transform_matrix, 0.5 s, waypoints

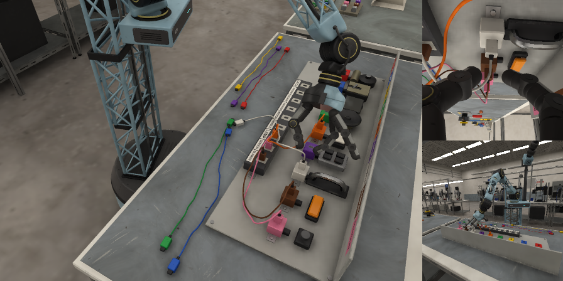R 688 -502 128, -14 -56 -82, 96 -27 2, 25, tips 0 -26 175, 30 123 158, 0 22 177, -30 123 158. Base. Camera 528 -1200 773, -13 71 -69, 98 18 0
matrix: 0.237 0.961 -0.139 0.688 0.781 -0.274 -0.562 -0.502 -0.578 0.025 -0.816 0.128; gripper: 0.025; thumb: 0.000 -0.026 0.175; index: 0.030 0.123 0.158; middle: 0.000 0.022 0.177; ring: -0.030 0.123 0.158
base: 0.000 0.000 0.000

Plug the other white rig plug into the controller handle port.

matrix: -0.229 0.967 -0.109 0.681 0.876 0.156 -0.457 -0.457 -0.425 -0.200 -0.883 0.223; gripper: 0.031; thumb: 0.000 -0.028 0.176; index: 0.030 0.124 0.157; middle: 0.000 0.027 0.178; ring: -0.030 0.124 0.157
